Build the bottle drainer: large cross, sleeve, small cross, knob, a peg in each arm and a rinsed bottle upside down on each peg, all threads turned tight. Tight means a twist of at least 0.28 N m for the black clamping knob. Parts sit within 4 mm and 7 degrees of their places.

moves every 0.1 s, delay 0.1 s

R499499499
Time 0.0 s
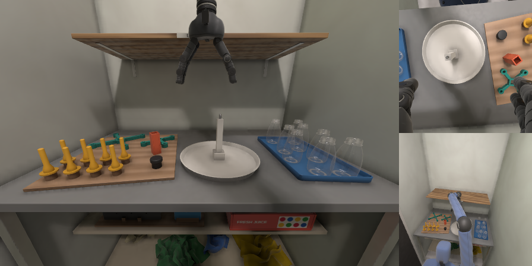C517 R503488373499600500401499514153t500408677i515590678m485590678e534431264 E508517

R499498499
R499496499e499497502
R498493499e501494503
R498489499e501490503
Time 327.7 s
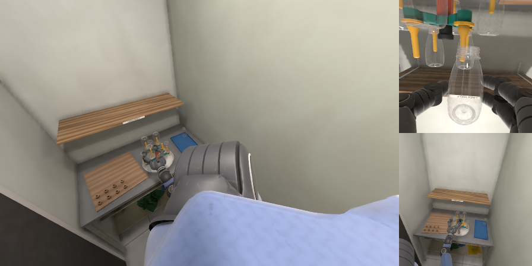C538 R409680425442490581418500442049t500463677i515534678m485535678e553687300 E423538

hold
hold
R500490500
R499481502
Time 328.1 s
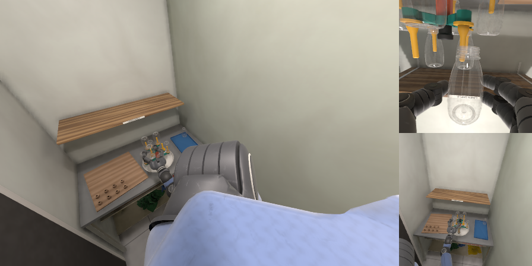C538 R409680425442490581418500442049t500463677i515534678m485535678e553687300 E423538

R497473507499500499500
R494469513
R491478521499500499500
R488494526
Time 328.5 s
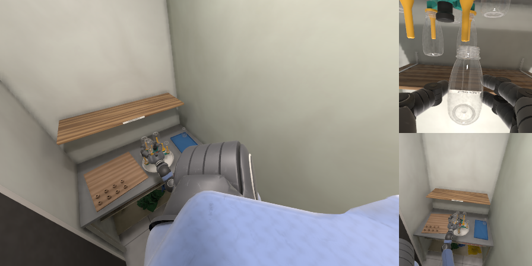C538 R407669430442491581418500442049t500463677i515534678m485535678e552686306 E423538

R491513519
R495527509
R498532501
R500531498
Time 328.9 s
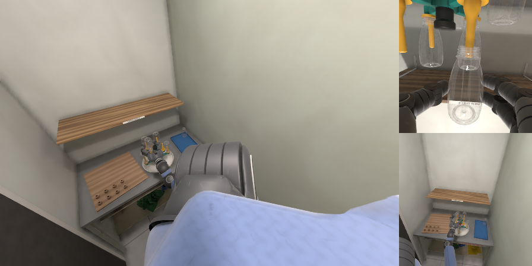C538 R403679438442492581418500442049t500463677i515534678m485535678e546687311 E423538

R501524498
R501516499
R501511499
R501507499
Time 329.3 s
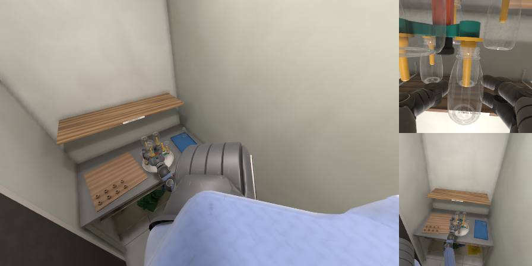C538 R403688438442492581418500442049t500463677i515534678m485535678e545688309 E423538

hold
hold
R500498499t500507498i500495499m500494499
R500496499t500502500i500498500m500498500
Rt500499500i500501500m500501500
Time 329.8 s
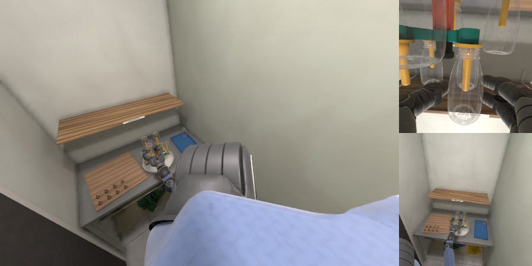C538 R403688438442492581418500442050t500463677i515534678m485536678e545688310 E423538

Rt500498500i500502500m500502500
Rt500497500i500504500m500503500
Rt500496500i500504500m500504500
R502498497t500492500i500509500m500508500
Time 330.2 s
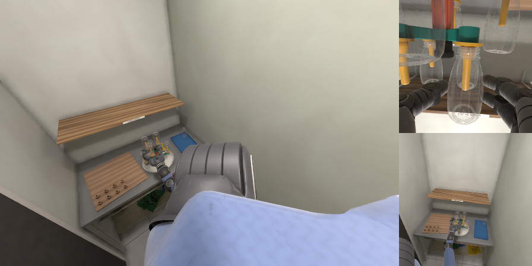C538 R403688438442492581418500442055t500460677i515537678m485538678e545688309 E423538

R504499494t500494500
R508499489
R513499484499500501500
R524500482495499508500
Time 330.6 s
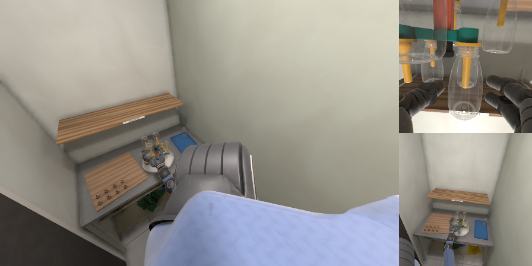C538 R405688435442492581418500442069t500454677i515545678m485545678e547688308 E423538

R534501483491499515500
R539499486487498521500
R539497490484497526500
R535498500482497527500
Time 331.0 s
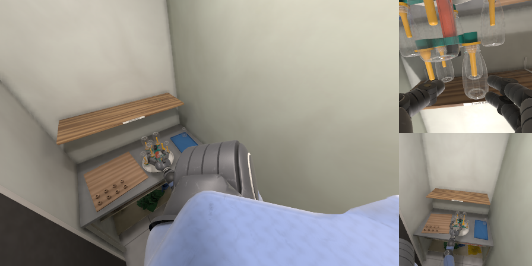C538 R418689429443492581422476442070t500453677i515545678m485546678e557686296 E423538

R529501510482497526500
R525502517482498526500
R523503521481498526500
R520505525481498525500
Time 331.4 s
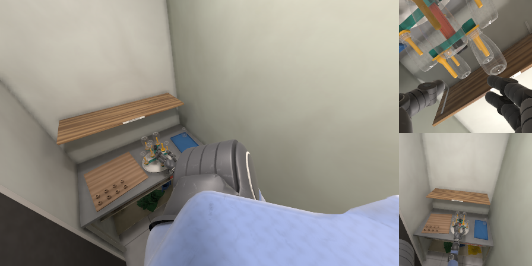C538 R432689432443491582444432453070t500453677i515545678m485546678e561685288 E423538

R519506529481499526500
R518507532481500526500
R516509534481500525500
R514510537481500525500
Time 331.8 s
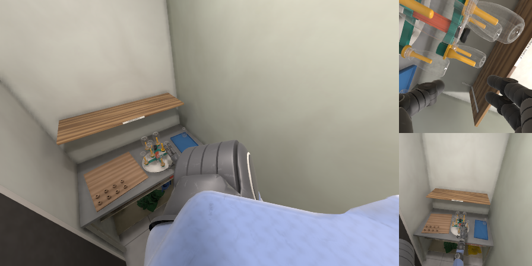C538 R440692445445492583478405476070t500453677i515545678m485546678e556686289 E423538

R514511540481500526500
R514513542481501526500
R513514543481501526500
R512516545481502526500
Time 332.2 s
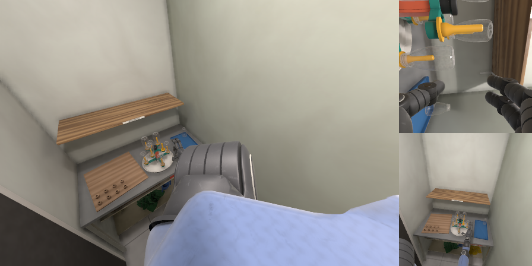C538 R448699465449495586523403508070t500453677i515545678m485546678e544690297 E423538

R513518547482503526500
R513519548482503526500
R513521548482503526500
R513521550483504526500
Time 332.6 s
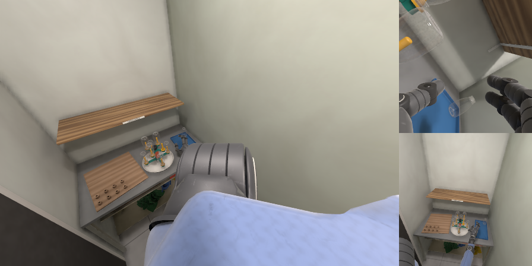C538 R453707484453498588555422528070t500453677i515545678m485546678e533691306 E423538

R513522548484505525500
R513522548484505525500
R514523548484505525500
R513522547486505522500
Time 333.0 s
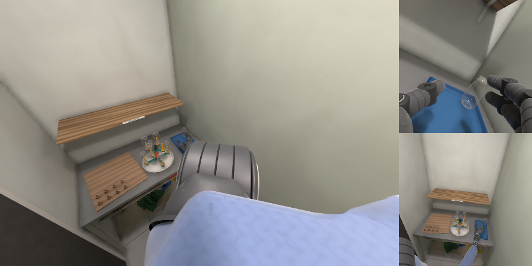C538 R459718506458501591583459539070t500453677i515545678m485546678e516690322 E423538

R511521543487505519500
R509515533489504516500
R508507519493503511500
R505501507496501505500
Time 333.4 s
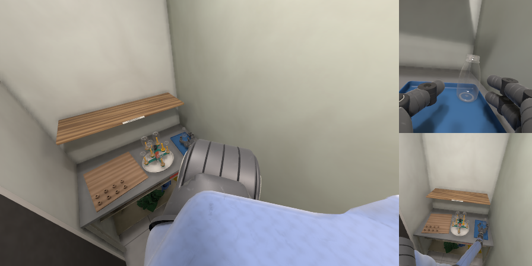C538 R464728524463506593593494537070t500453677i515545678m485546678e506683340 E423538

hold
R501497499
R501498499500501500500
hold
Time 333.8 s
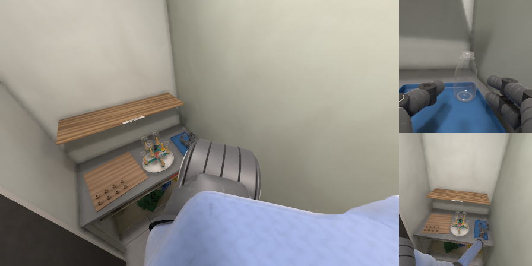C538 R465729527464507593593500537070t500453677i515545678m485546678e504682343 E423538

R500498501
R497498509
R494499518
R491500527
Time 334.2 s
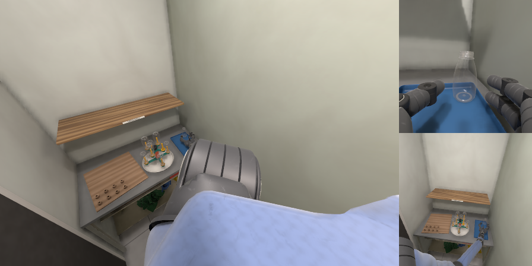C538 R464729530464507593593500536070t500453677i515545678m485546678e503680349 E423538

R489501531
R491500526
R493498518
R497497508
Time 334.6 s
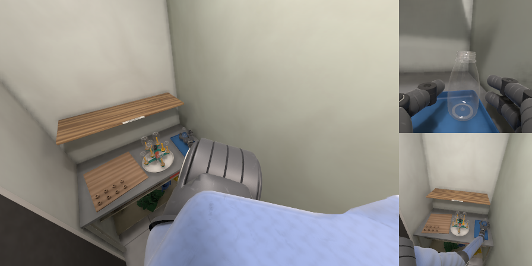C538 R459731542464506593593500536070t500453677i515545678m485546678e500669364 E423538

hold
hold
hold
hold
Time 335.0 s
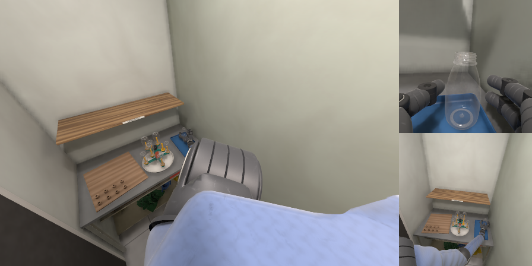C538 R459730543464507593593500536070t500453677i515545678m485546678e499669365 E423538

hold
R500498498
hold
hold
hold
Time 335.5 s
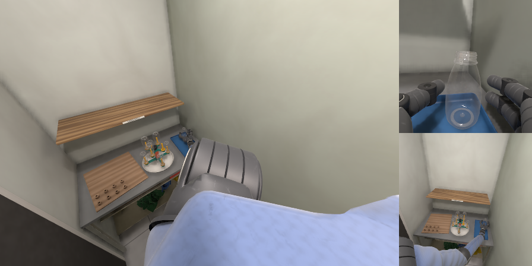C538 R459731543464507593593500536070t500453677i515545678m485546678e499669365 E423538

Rt500505500i500495500m500495500
R500498499
Rt500505500i500495500m500495500
Rt500505500i500495500m500495500
Rt500505500i500495500m500495500
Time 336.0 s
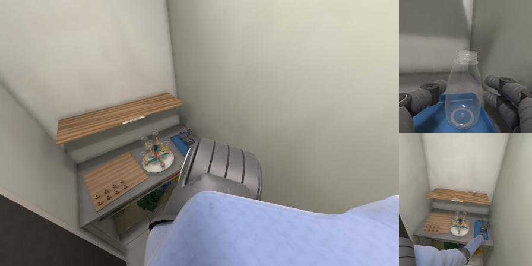C538 R459731543464507593593500536061t500458677i515541678m485541678e499668366 E423538

Rt500505500i500494500m500494500
Rt500506500i500494500m500494500
Rt500500499i500494500m500499500
Ri500494499m500500499
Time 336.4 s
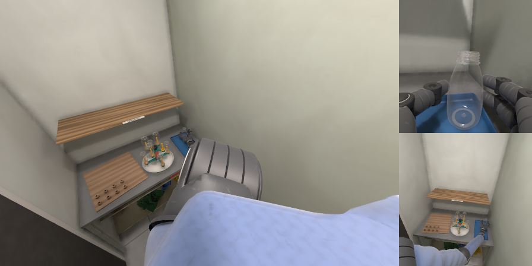C538 R459731543464507593593500536051t500462677i515535678m485537679e499668366 E423538

Rt500505499i500498499m500496499
Rt500510499i500497499m500493499
Rt500513498i500495499m500492499
Rm500492498
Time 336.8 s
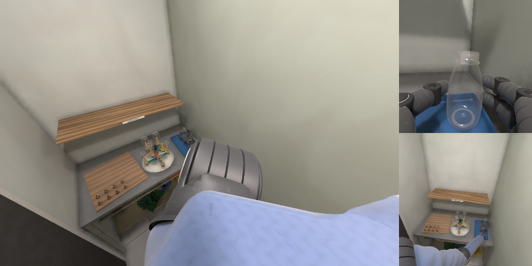C538 R459731543464507593593500536049t500463677i515533678m485537678e499668366 E423538

Rt500510498i500493498m500491498
hold
hold
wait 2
R501496498
